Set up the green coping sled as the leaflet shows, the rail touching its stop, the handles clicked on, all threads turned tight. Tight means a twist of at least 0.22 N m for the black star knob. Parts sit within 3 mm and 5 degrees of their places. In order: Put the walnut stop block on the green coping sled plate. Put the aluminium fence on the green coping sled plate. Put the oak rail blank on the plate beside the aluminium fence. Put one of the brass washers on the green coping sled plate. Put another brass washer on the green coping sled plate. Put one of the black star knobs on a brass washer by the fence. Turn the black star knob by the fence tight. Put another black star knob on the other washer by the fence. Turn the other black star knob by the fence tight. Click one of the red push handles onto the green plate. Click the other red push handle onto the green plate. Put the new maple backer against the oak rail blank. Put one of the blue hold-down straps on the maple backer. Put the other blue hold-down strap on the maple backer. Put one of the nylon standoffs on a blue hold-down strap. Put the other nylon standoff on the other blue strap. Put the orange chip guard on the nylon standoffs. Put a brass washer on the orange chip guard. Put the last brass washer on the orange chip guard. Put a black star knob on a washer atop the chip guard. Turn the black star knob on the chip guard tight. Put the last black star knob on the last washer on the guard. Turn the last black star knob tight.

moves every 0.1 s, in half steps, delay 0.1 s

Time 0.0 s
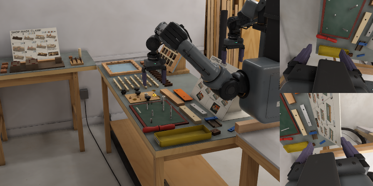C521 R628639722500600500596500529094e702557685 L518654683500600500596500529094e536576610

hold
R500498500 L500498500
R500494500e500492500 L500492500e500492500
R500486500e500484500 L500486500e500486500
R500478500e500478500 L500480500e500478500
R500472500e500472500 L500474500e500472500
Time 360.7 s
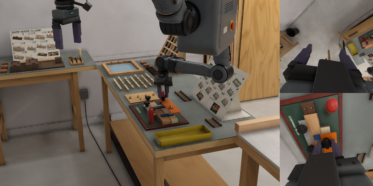C521 R533694734500600500599500512034e605639679 L436573568500600500547500588094e501494529

R498500498500606500500
R498500498502606500500
R498500498502604500500
R498498498500604500500
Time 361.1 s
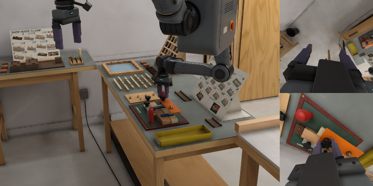C521 R533694734500600500576500436034e606639684 L436573568500600500547500588094e501494529

R498498498500606500500
R496498498500606500500
R496498498500604500500
R496498498502604500500
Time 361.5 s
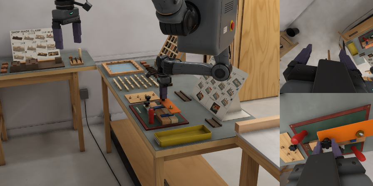C521 R533694733500600499505499400034e606639689 L436573568500600500547500588094e501494529

R496498500502604500500
R496498500502606500500
R496498500502606500500
R496498500502604500500e496498528
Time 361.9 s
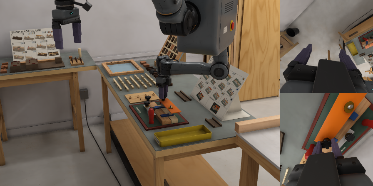C521 R533694733500600500431500428034e604639695 L436573568500600500547500588094e501494529

R496498500502594500513
R498498500500558500500
R498498500500522500500
hold
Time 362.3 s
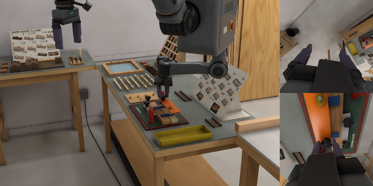C521 R533694733500600500406500467047e604638699 L436573568500600500547500588094e501495529

hold
hold
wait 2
R500500500500456500500
R500500500500414500500
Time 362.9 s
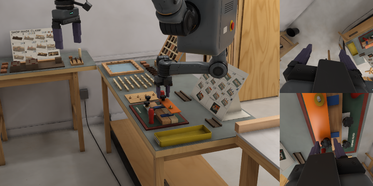C521 R533694733500600500407500462047e604638698 L436573568500600500547500588094e501495529

R500500500500400500500e508502466
R500500500500398500500
R500500500500398500500
R500500500500398500500
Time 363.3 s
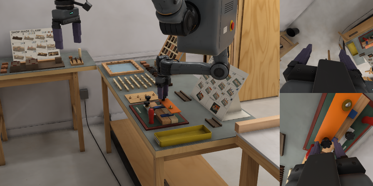C521 R532694733500600500460500408047e605639691 L436573568500600500547500588094e501495529

R500500500500400500500
R500500500500400500500
R500500500500400500500
R500500500500400500500
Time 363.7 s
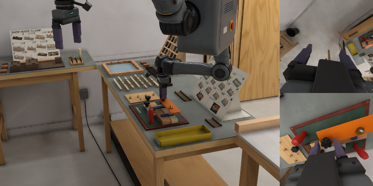C521 R533694733501600500536500407047e606639686 L436573568500600500547500588094e501495529

R500500500498398502500
R500500500498398500500
R500500500500400500500
R500500502500400500500
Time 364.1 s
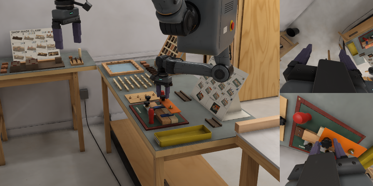C521 R532694733501600500592499460047e606639681 L436573568500600500547500588094e501495529

R500500500500400500500
R500500498500410500460
R502500498500444500460
R500500500500478500460
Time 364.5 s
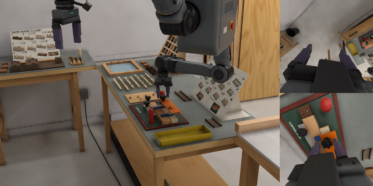C521 R533694733500600500596500529047e605639678 L436573568500600500547500588094e501495529

hold
R498500500500500500464
hold
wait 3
R498500500500542500500
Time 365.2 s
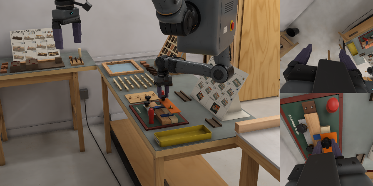C521 R533694733500600500594499534034e605639679 L436573568500600500547500588094e501495529

R498500500500582500500
R498500500500594500500
R498500500500594502500
R498500500500594502500
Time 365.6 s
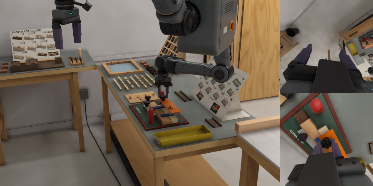C521 R533694733501600500597499477034e606639682 L436573568500600500547500588094e501495529

R498500500500594500500
R498500500500596500500e502500512
R500498500502596500500
R500498500502596500500
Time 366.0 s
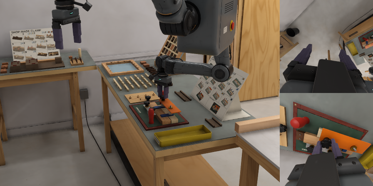C521 R533694733501600500559499419034e606639685 L436573568500600500547500588094e501495529

R500498500502592502500
R500498500500560500500
hold
R502500500500506500500
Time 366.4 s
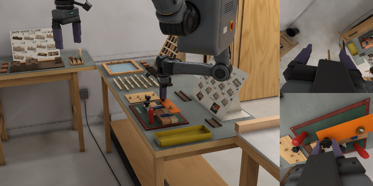C521 R532694733500600500513500401036e606639688 L436573568500600500547500588094e501495529

hold
hold
R502500500500504500512
hold
hold
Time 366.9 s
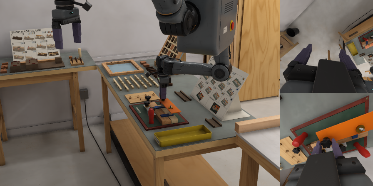C521 R532694733500600500512500401036e606639687 L436573568500600500547500588094e501495529

hold
hold
hold
R498498500
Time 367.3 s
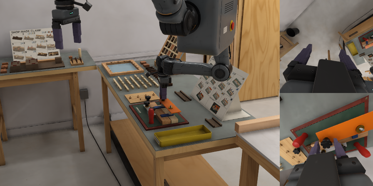C521 R533694733500600500511500401048e606639687 L436573568500600500547500588094e501495529

R498482500
R496468506
R486468530500496500500
R472478556500494500510
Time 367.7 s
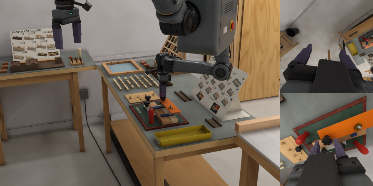C521 R531689736500600500512500401048e606639692 L436573568500600500547500588094e501495529

R462498574500492500500
R460518580500490500500
R458526582500492500500
R458526584500492500500
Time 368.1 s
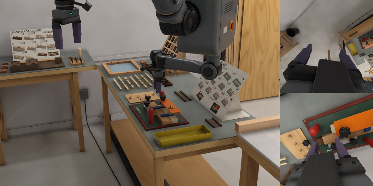C521 R522691753500600499518499402058e589639697 L436573568500600500547500588094e501495529

R458526586502490500500
R458528584502490500500
R460532578502492500500
R464538570502492500500
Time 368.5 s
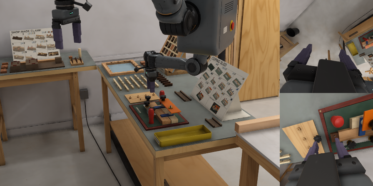C521 R513698772501600499525499403058e571635706 L436573568500600500547500588094e501495529

R480538542
R494534516
R500524502
R500510502
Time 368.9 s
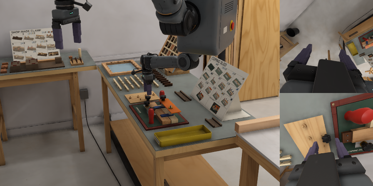C521 R510705777501600500527500404058e565631710 L436573568500600500547500588094e501495529

hold
hold
hold
hold
R502510498
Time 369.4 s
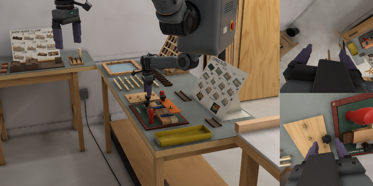C521 R510705778500600500527500404058e565632710 L436573568500600500547500588094e501495529

R502522498
R502530498
R502532500
R500526500500498500500
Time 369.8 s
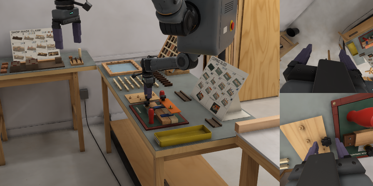C521 R511711777501600500527500404058e563631710 L436573568500600500547500588094e501495529

R500516500
R500508500
hold
hold
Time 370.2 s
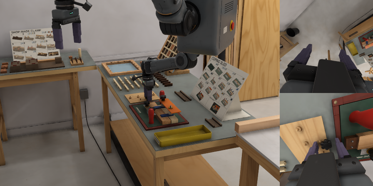C521 R511713777500600500528500404058e562630710 L436573568500600500547500588094e501495529

R500500502500500500460
R500500500500500500460
R500500500500500500460
hold
R500500500500500500460
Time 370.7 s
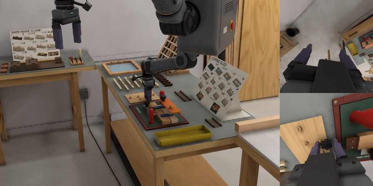C521 R510713779500600501528501404035e562630711 L436573568500600500547500588094e501495529

R504500488498502500465
hold
hold
hold
hold
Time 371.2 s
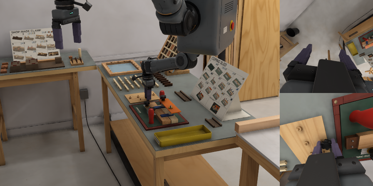C521 R511713777500600501527501404034e562631710 L436573568500600500547500588094e501495529

hold
R502482498
R500458498
R498434502
R500418500
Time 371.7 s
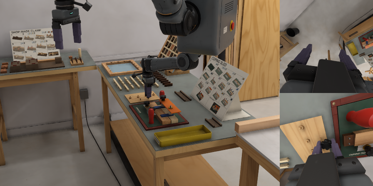C521 R511704777500600501527501404034e565632709 L436573568500600500547500588094e501495529

R504412492498496500500
R510418478498492500500
R522440452500484498500
R534464424498474498500
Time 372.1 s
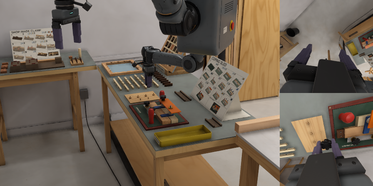C521 R513687772500600501533501406034e575635708 L436573568500600500547500588094e501495529

R542486408498470498500e576524446
R546496404498468500500e578520438
R546502402498466500500e578512442
R544502404500466500500e576506444
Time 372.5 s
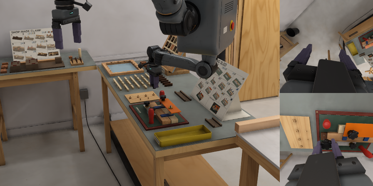C521 R523685751500600500555500417034e593639696 L436573568500600500547500588094e501494529

R544502402500468500500
R546502402498468500500
R544500404498468498500
R544500406500468498500
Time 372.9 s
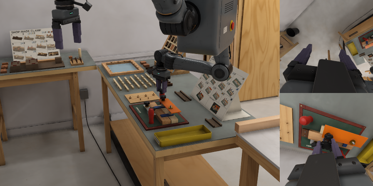C521 R533685729500600500574500433034e611638686 L436573568500600500547500588094e500494529

R544502406500468500500
R542504408498470500500
R530512434498478500500
R516520466498488500500
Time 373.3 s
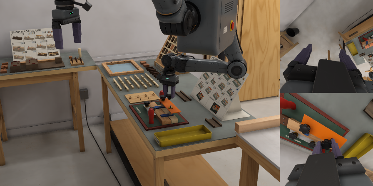C521 R542687711500600500587500451034e626633682 L436573568500600500547500588094e500494529

R506516484
R502506494500498500500
hold
hold
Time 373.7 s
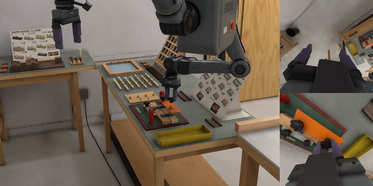C521 R542688709500600500588500453034e627632680 L436573568500600500547500588094e501494529

hold
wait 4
R496502490
R494506480
R496510482
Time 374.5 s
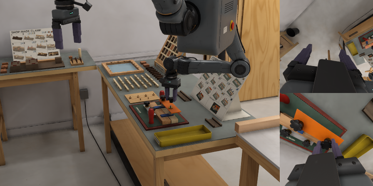C521 R542689707500600500588500453034e628632682 L436573568500600500547500588094e501494529

R496514488
R498514494
R500514498
R500514500
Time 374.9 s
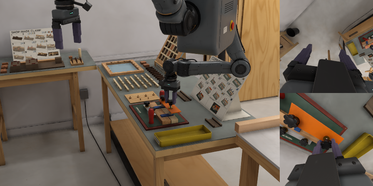C521 R541692705500600500588500453034e627632681 L436573568500600500547500588094e501494529

R500512500
hold
hold
R500500500
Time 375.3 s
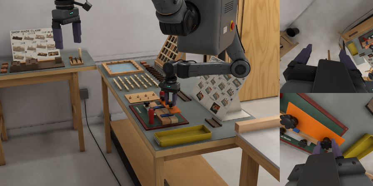C521 R541694705500600500588500453034e627632680 L436573568500600500547500588094e501494529

hold
R500500500500506500500
R500500500500540500500
R500500500500576500500
R500500500500592500500
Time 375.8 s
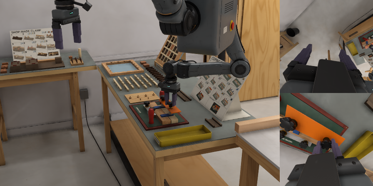C521 R541694705500600500576500435034e627633682 L436573568500600500547500588094e501494529

R500500500500594500500
R500500500500592500500
R500500500500592500500
R500500500500594500500
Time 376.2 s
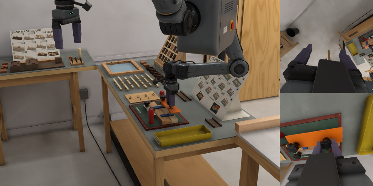C521 R541694705500600500514500401034e625633686 L436573568500600500547500588094e501494529

R500500498500594500500
R500500498500592498500
R498500498500584498513
R498500500500552500500
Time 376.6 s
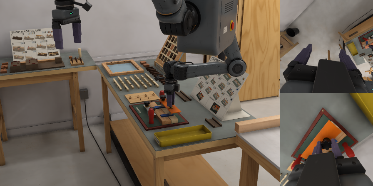C521 R542694705500600500446500416034e623634694 L436573568500600500547500588094e501494529

R498500500500520502500
R498500500500504500500
hold
hold
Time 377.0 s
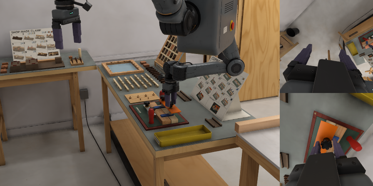C521 R541694705500600500433500426047e622634694 L436573568500600500547500588094e501494529

hold
hold
hold
R500500500500456500500
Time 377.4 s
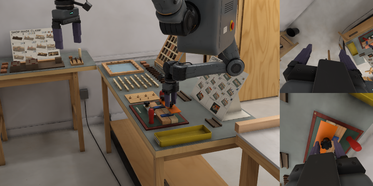C521 R541694705500600500433500426047e622634694 L436573568500600500547500588094e501494529

R500500500500410500500
R500500500500396500500
R502500500500396500500
R500500500498396500500
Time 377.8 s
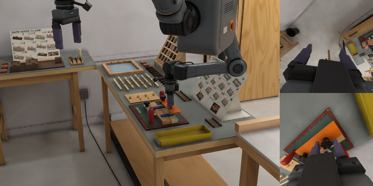C521 R541694705500600500501500400047e625634689 L436573568500600500547500588094e501494529

R500500500498398500500
R500498500500396500500
R502500500500396500500
R500500500500396502500
